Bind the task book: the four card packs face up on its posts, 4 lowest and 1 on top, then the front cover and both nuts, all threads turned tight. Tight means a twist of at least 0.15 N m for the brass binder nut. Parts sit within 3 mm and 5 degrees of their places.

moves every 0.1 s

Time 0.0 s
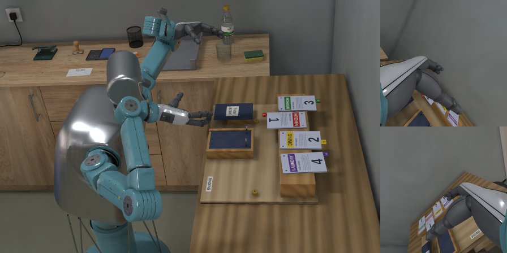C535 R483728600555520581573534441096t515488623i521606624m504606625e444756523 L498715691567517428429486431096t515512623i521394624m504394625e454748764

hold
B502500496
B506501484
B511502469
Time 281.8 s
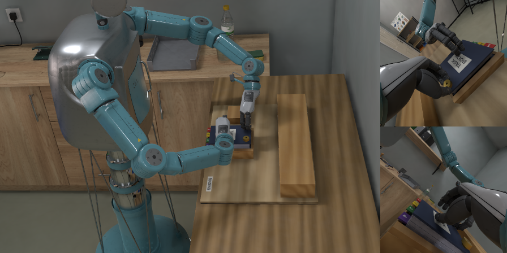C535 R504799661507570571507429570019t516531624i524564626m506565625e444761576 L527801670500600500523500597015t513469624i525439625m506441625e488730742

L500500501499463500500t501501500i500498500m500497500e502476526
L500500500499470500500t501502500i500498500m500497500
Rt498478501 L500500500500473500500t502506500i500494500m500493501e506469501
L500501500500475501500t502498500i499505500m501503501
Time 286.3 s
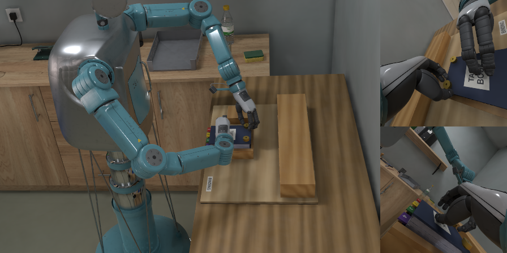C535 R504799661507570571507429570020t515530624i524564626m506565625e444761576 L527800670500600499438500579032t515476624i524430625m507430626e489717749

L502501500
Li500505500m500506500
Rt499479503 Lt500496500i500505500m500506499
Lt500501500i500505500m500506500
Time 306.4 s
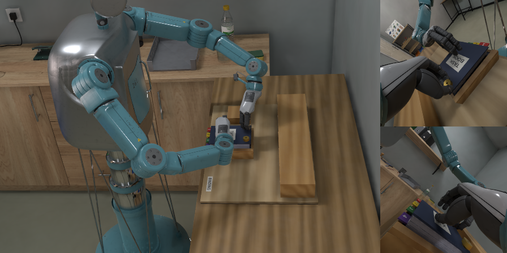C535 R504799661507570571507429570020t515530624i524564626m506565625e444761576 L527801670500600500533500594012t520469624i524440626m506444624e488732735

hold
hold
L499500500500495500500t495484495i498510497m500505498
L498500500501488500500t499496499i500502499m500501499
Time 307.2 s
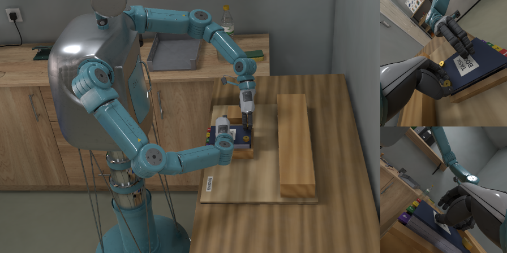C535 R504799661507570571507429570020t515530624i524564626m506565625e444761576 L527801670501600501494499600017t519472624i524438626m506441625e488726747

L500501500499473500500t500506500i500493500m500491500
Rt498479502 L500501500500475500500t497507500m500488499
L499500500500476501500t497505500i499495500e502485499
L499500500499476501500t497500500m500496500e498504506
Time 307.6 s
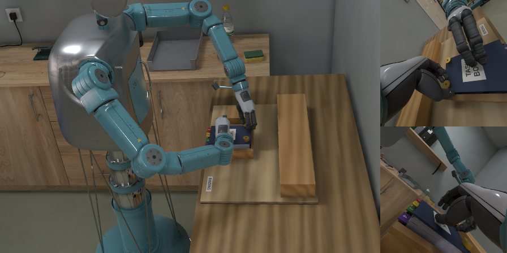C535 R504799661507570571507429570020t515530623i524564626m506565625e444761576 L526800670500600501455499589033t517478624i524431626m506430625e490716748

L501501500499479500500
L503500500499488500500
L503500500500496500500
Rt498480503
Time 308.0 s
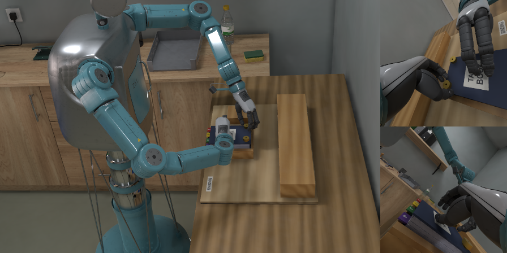C535 R504799661507570571507429570020t515530623i524564626m506565625e444761576 L526800670500600500438500579032t516476624i524430626m506430625e489720750

hold
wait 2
Lt499498500i500502500m500501500
L502501501t499495500i500506500m500505500
hold
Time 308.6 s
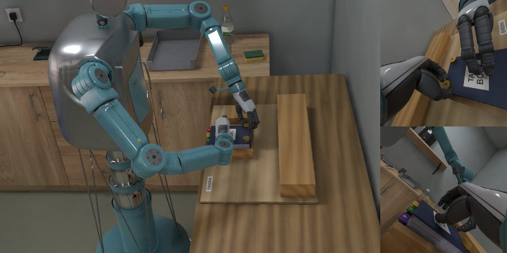C535 R504799661507570571507429570020t515530624i524564626m506565625e444761576 L527801670500600500438500579028t515475624i524432626m506431625e489720750

L502500501t500496500i500506500m500505500
Rt498479501 L501500501t500496500i500506500m500505500
L501500501500501500500t500496500i500506500m500505500
L501501500500505500500t500499500i500501499m500505500
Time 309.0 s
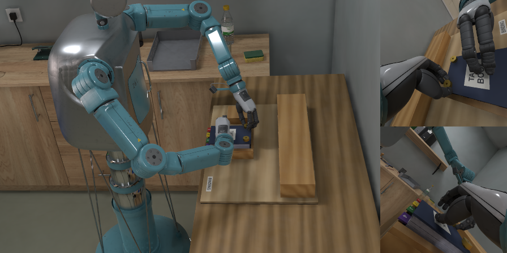C535 R504799661507570571507429570020t515530624i524564626m506565625e444761576 L527800671500600500439500579018t515471624i524438626m506438625e489719750

Rt498479502 L501501500500510500500t500501500m500505500
Rt498479502 L501501500500516500500t500499500i500503499m501500500
L501500500500521500500t501489497i499508498m500503498
L501500499501524500500t501485496i499510498m500504497e498515500
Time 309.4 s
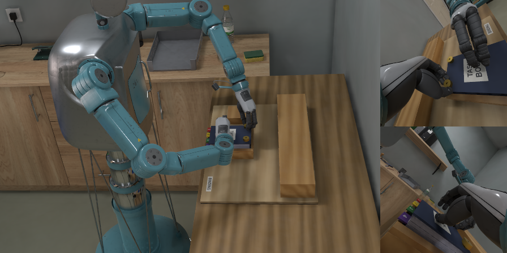C535 R504799661507570571507429570020t515530624i524564626m506565625e444761576 L527801671500600500457500590017t515470625i524438626m507440625e489717748

L501501499501527500500t501484495i498510497m499506497
L500500499500530500500t501481494i498511497m499506498
L500500498499532500500i498512496
L500500498499533500500i498513496
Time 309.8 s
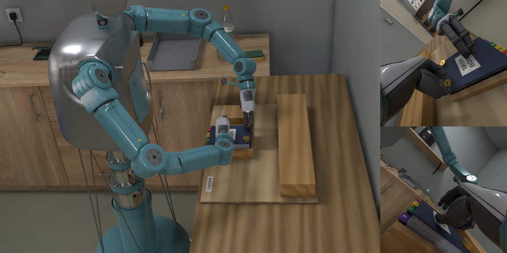C535 R504799661507570571507429570020t515530624i524564626m506565625e444761576 L527801670500600500496500600013t516468624i524438626m506443624e488728747

L499500498500533500500t500480493i497514495m500504498
L499500498500529500500t500477491i497516494m500505497
L499500498500518500500t500474490i497517494m500506497
hold
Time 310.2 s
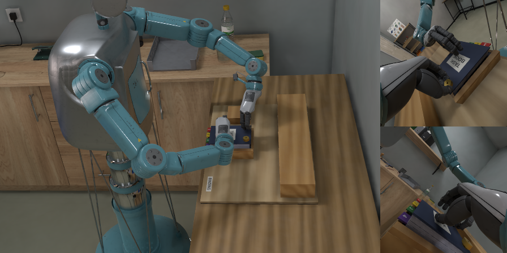C535 R504799661507570571507429570020t516530624i524564626m506565625e444761576 L527800670499600499533501594012t518468624i524438626m505445623e488732736

hold
Lt498474489m500504498
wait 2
L500500500500500500500
hold
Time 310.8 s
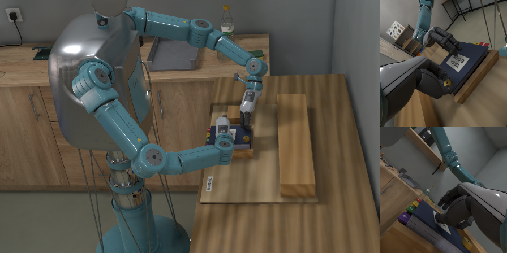C535 R504799661507570571507429570020t515530624i524564626m506565625e444761576 L527800670499600499533502594012t518468624i524438626m505444623e488732736

hold
L500500499t497475490i497518493
Rt497479502 L500500500500500500500
hold
hold
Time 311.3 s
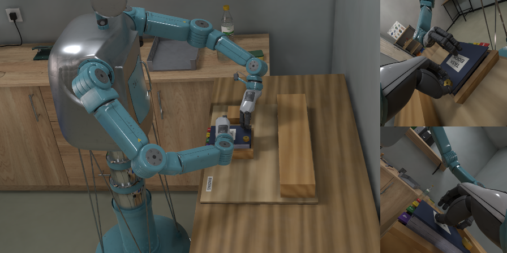C535 R504799661507570571507429570020t515530624i524564626m506565625e444761576 L527800670499600498533502594012t517468624i525439626m505444624e488732736

hold
L500500499502496499500t497478492i496514495m500504498
L500501498502489499500t498491497i498506498m500502499
L501501499502475499500t501500500i500499500m500499500
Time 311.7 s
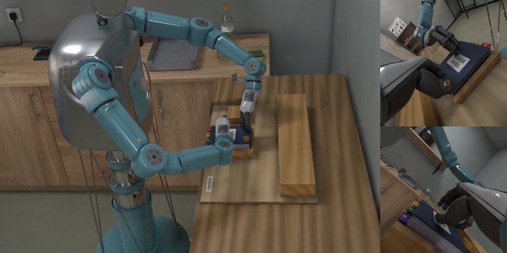C535 R504799661507570571507429570020t515530624i524564626m506565625e444761576 L527800670500600499529501596012t516468624i525439626m505444624e488732739

L501501500501463499500t501501500e500485532
L501500501500463500500t501501500i501498500m500498500
L500500501499470500500t501501500i500498500m500498500e503475515
L500501500499473500500t501503500i500495500m500495500
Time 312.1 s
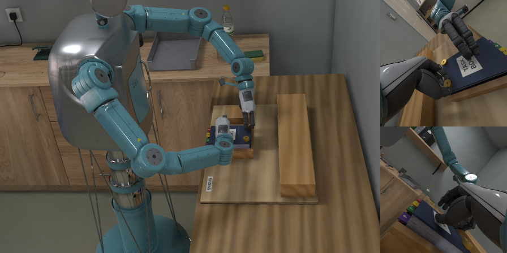C535 R504799661507570571507429570020t515530624i524564626m506565625e444761576 L527801670500600501483499599017t516471624i525437626m505441624e488724749

L500500500499479500500t499499500i498507499m501497501
Rt498479503 L500500500499488501500t499499500i499508499m501497501
L500500500i499507499m501498501
Lt500495499i499502499m501500500
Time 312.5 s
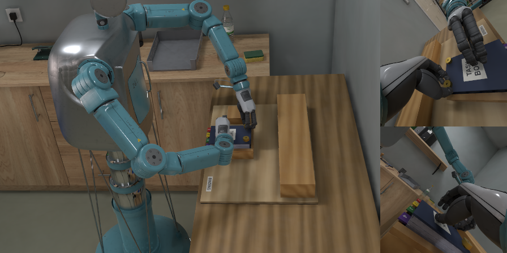C535 R504799661507570571507429570020t515530624i524564626m506565625e444761576 L527801670500600500460501592019t515472624i525439626m506438625e489718749

Lt501488497i498505498m500504499
Lt502481494i498509497m500508497
L501500500500499500500t502484495i498509497m500506498
Rt497479501 Lt501488497i499508498m500503499
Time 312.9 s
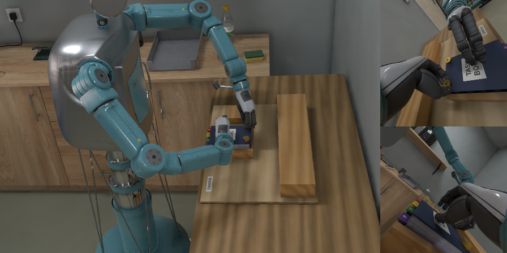C535 R504798661507570571507429570020t515530625i524564626m506565625e444761576 L527801671500600500459500591014t516469624i524439626m506440624e489718749

L502500499500503500500t501486496i498509497m500504498
Rt497478501 L502500499500508500500t502483494i498510496m500505497
L502500500500515500500t502481494i498511496
L502500500501523500500t501478492i498512495m499506497
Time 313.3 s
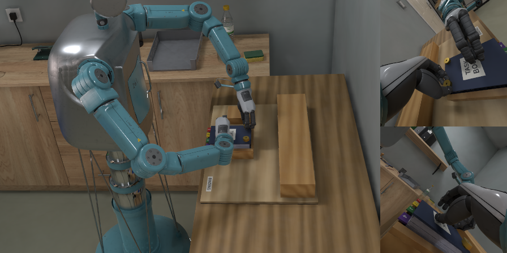C535 R504799661507570571507429570020t515530624i524564626m506565625e444761576 L527801670500600500469500595014t517469624i524439625m506440624e489721749

Rt497478501 L502500499500529500500t501476491i498513495m499507497
L501500498499532500500t499475491i497515495m499508497
L501500498499532500500m500507497
L501500498500532500500t496476490i497515494
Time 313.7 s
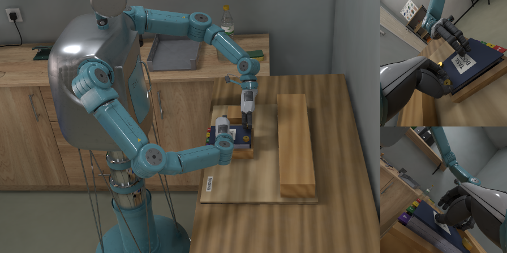C535 R504799661507570571507429570020t515530624i524564626m506565625e444761576 L527801670500600500506500600013t520468624i524438626m505442623e488730743

L499500497500526500500
L498500498500514500500i497518493m500503498
hold
hold
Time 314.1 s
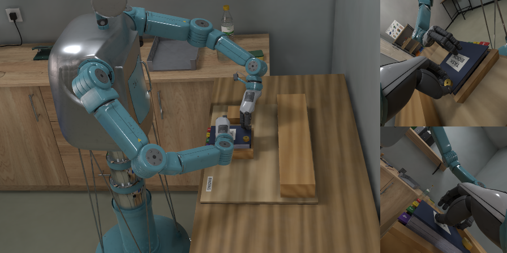C535 R504799661507570571507429570020t515530624i524564626m506565625e444761576 L527801670501600499533500594012t517468624i524438626m506444622e488732736

hold
L499500499500496501500t499488496i499509497m500501499e501495504
L499500499500489501500t501500500i501500500m500501500
L500501500501475500500t500501500i500499500m500499500
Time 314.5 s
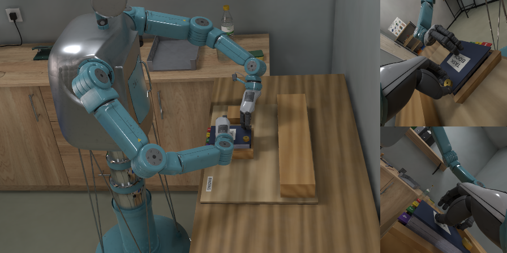C535 R504799661507570571507429570020t515530624i524564626m506565625e444761576 L527801670500600499527501596014t516469624i524438626m506443622e488730738

L500501501501463500500t501501500i500498500m500498500
L499500501500463500500t501501500i499497500m500497500e502478526
Rt498479502 L499500500499470500500t501502500i499497500m500497500e504472512
L500500500499474500500t500505500i500494500m500492501
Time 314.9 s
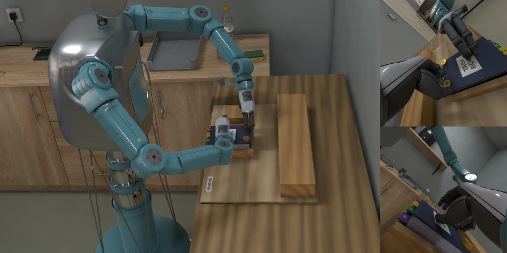C535 R504799661507570571507429570020t515530624i524564626m506565625e444761576 L527801670501600501479500598020t516472624i523435626m506440623e489722748

L500500500499479501500t499500501i500506500m501495503
L500500500499487501500t499500501i500506500m501495503e503481495
Lt499500500m501497501
Lt499498499i500503499m501500500
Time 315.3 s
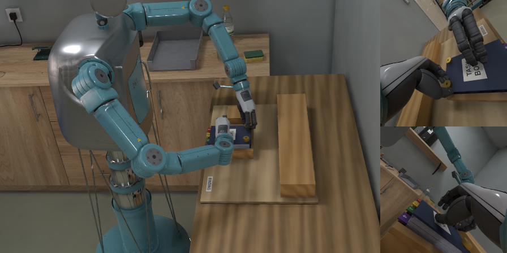C535 R504799661507570571507429570020t515530624i524564626m506565625e444761576 L527800670500600500460501591022t516473625i524438626m507434625e490714747

Lt500489497i499506498m500505498
Lt502479494i499511496m499510497
Lt502476492i498513495m499511496
Lt501485496i498510497m499504499
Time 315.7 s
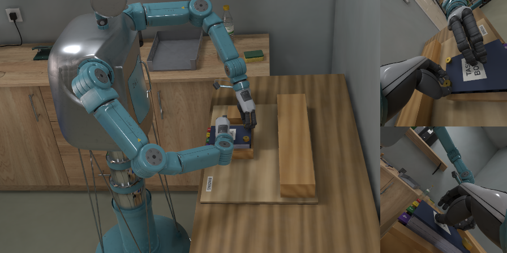C535 R504799661507570571507429570020t515530624i524564626m506565625e444761576 L527801671500600500460500591014t515468624i524439626m506440623e490714747

L501500499500502500500t502485495i498510496
L501500499500506500500t502482494i498512496m500503499
L502500500500513500500t503479493i498513495m500505498
Rt498480502 L503500499500523500500t503477491i497514495m500506497
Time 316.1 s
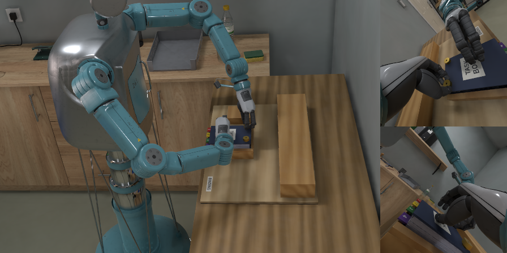C535 R504799661507570571507429570020t515530624i524564626m506565625e444761576 L527801671500600500465500594014t515468624i525439625m506440623e489718748

L502500499500529500500t502476491
L501500498500532500500
L501500497500532500500t498477491i497516494
L500500497499533500500
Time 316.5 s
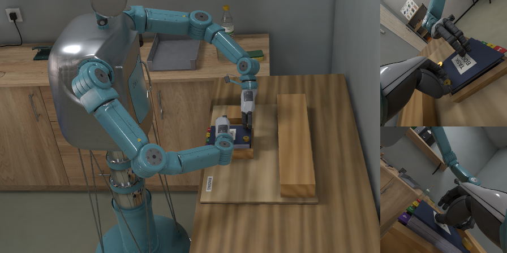C535 R504799661507570571507429570020t515530624i524564626m506565625e444761576 L527801670500600500510500600013t520468624i524438626m506442623e488728743

L500500497499527500500
L500500498500515500500t496477491m500504498
L500500498500505500500
hold
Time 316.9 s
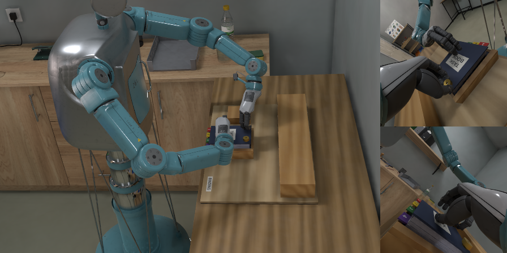C535 R504799661507570571507429570020t515530624i524564626m506565625e444761576 L527801670500600500533500594013t520468624i524439626m505442623e488731736

Lt495477491
hold
hold
R500501499 L499500498500496500500t496487496i498509497m500502499e501495506
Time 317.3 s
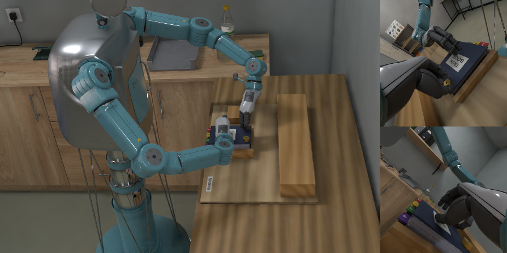C535 R504799661507570571507429570020t515530624i524564626m506565625e444761576 L527801670500600500533500594013t519468624i524439626m505442623e488731736

R500494499 L497500499500489500500t500499500i500501500m500501500
R500494498 L498501499500475500500t501501500i500499500m500499500
Rt499487501 L498501499500464500500t501501500i500498500m500498500e500483530
Rt499492501 L498500500500465500500t501501500i500497500m500497500e503474520
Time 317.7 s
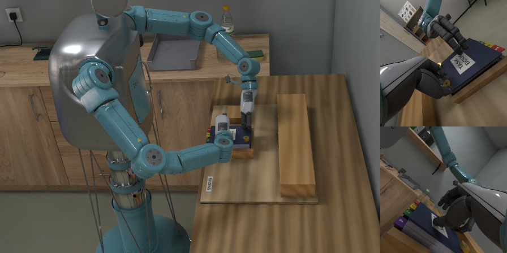C535 R504796661507570571507429570031t514519626i524564626m506565625e444760575 L527801670501600501501499600017t519471624i525438626m505441623e488726745

Rt500495501 L499500500499471501500t501501499i500497500m500497500
Rt500497501 L500500499499474501500t499505500i500493500m500492501
Rt501499500 L500500499499478500500t498506500m501492502e506466488
Rt501500500 L500499500499486500500t497505501i499496500m501494502
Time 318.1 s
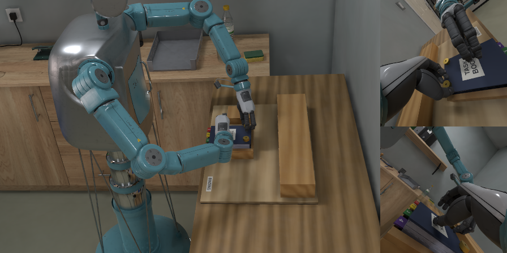C535 R504796661507570571507429570029t514520626i524564626m506565625e444760575 L526801670501600500464500593027t518474624i525431626m505433624e490713746

Rt501501499 L500499500500494501500t497502500
Rt501502499 Lt498500500
Rt501503499 Le499503503
Rt501504500
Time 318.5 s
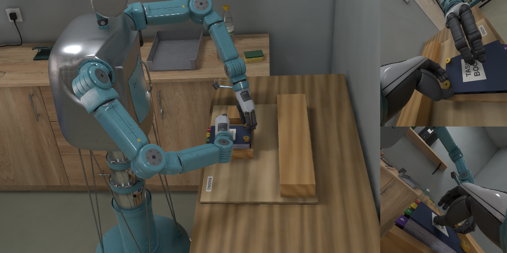C535 R504797661507571570507429570027t515523625i524564626m506565625e444760575 L526800670500600500459500591031t516476624i524430626m506431625e491711745

Rt500505500 Lm500499500
hold
Rt500503499
Rt500502499
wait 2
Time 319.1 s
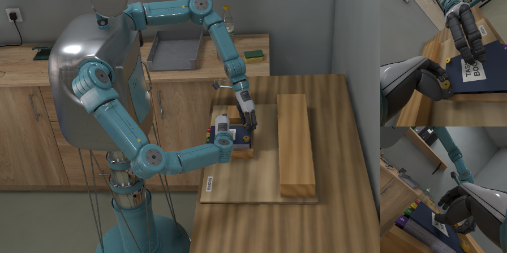C535 R504797661507571570507429570021t515529624i524564626m506565625e444760575 L526800670500600500459500591031t516476624i524430626m506430625e491711745

L499500500
hold
hold
R500505500 L501500500
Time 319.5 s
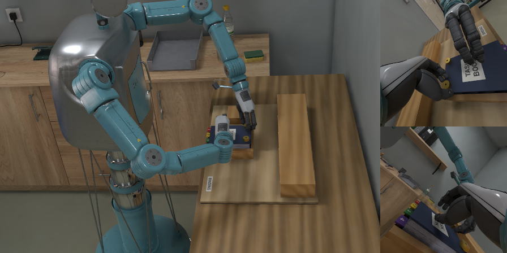C535 R504797661507571570507429570021t515529624i524564626m506565625e444760575 L526800670500600500459500591031t516476624i524430626m506430625e491711745

R500510500 L503500501t500497500i500504500m500502500
R500510500 Lt500495500i500506500m500505500
R500508500 Li500506500
Rt500496501 Lt499496500i500506500m500505500
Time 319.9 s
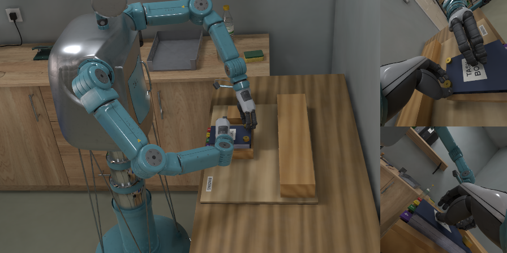C535 R504800661507570571507429570015t516534623i524564626m506565625e444761576 L527800670500600500459500591022t516472624i524436626m506434625e490712745

Rt499494502 Lt499496500i500506500m500505500
Rt499492502 Lt500501500i500506500m500505500
Rt499491502 Li500502499m500505500
Rt499489503 L500501500500504500500i500501499m500505500
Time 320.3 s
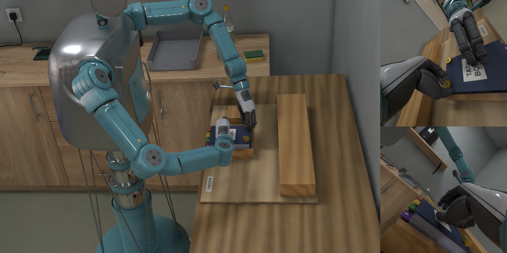C535 R504800661507570571507429570015t516535623i524564626m506565625e444761576 L527800670500600500460500592019t515473625i524439626m506440625e490712745

Rt499488503 L500501500500511500500m500505500
Rt498487503 L501501501500520500500t501489497i499507498m500503498
Rt498486502 L501501501500527500500t501481495i498511497m500506496
Rt498486502 L500501500500531500500t502477493i498513496m499508495
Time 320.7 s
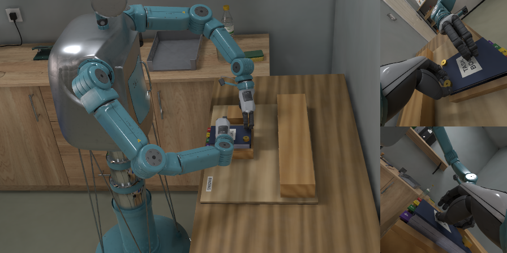C535 R504799661507570571507429570016t516534624i524564626m506565625e444761576 L527800670500600500484500599015t516470624i524440626m506442625e489722747

Rt498485502 L500500499500532500500t501482495
Rt498484502 L500500499500532500500m500506498
Rt498484502 L500500499500530499500t498482494i497514495m500506497
Rt498483502 L499500499500519499500t497480493i497515495
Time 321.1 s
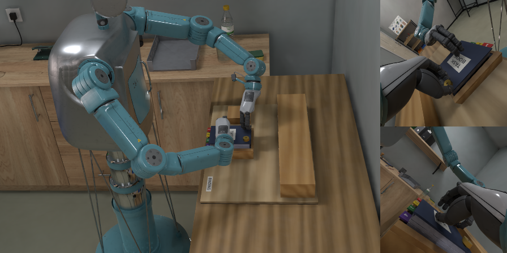C535 R504799661507570571507429570017t516532623i524564626m506565625e444761576 L527800670500600500531500595012t520469624i525440626m505444624e488730738

Rt498483503 L499500499500508500500t495477492i496516494m500506497
Rt498482503 Lt495476491i496517494m500506497
Rt498481503
Lt494476490
Rt497481502
Rt497480502
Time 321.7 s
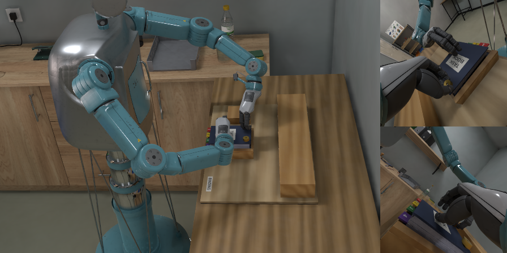C535 R504799661507570571507429570019t516531624i524564626m506565625e444761576 L527800670500600499534501594012t520469624i524440626m505444624e488730736

R499503500 L499500499500498500500t496488496i498509497m501503498e501495504
R499497500 L497500500500493500500t500500501i500501500m500501500
R500495499t498480501 L497500501501482500500t500501500i500499500m500499500
R500497498 L498501501502468500500t500501500i500498500m500498500
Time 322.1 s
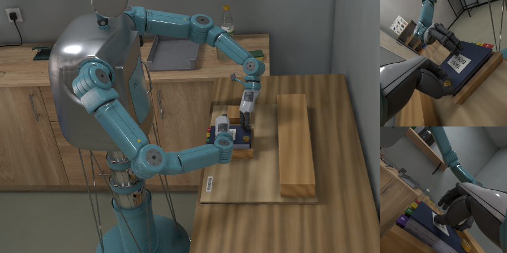C535 R504797661507570571507429570026t514523625i524564626m506565625e444761575 L527800670500600500522500598015t519471625i524440626m505444624e489729741

Rt499488500 L498501501501463500500t501501500i500497500m500497500e501478526
Rt499492500 L498500500499467500500t501502500i500497500m500497500
Rt500495501 L499500500499473500500t499507499i500490499m500490500e505467503
Rt500496501 L499501500499476500500t497506499i500492499m501488500
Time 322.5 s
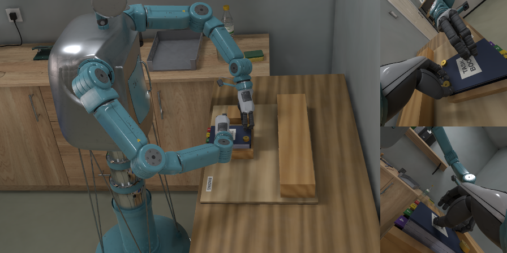C535 R504796661507570571507429570030t514520625i524564626m506565625e444761575 L526801670500600500476500597022t520474624i524435626m505438624e490718747

Rt500498501 L500500501500482500500t496503500i500494499
Rt500499500 L500499501500490500500i500499500m501496501
Rt501500500 Lm501500501e500494498
Rt500501500 Lt499499500
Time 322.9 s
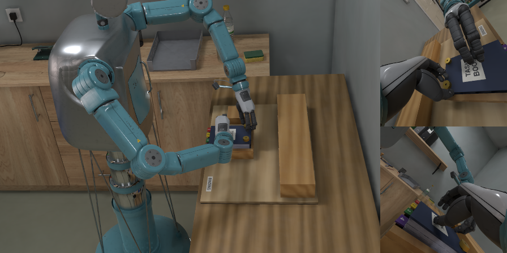C535 R504797661507571570507429570028t514522625i524564626m506565625e444761575 L526800670500600500459500591033t516477624i524430625m506429625e491709743

Rt501502500 Lt499499500
Rt501503500
Rt501503499
Rt501504499
hold
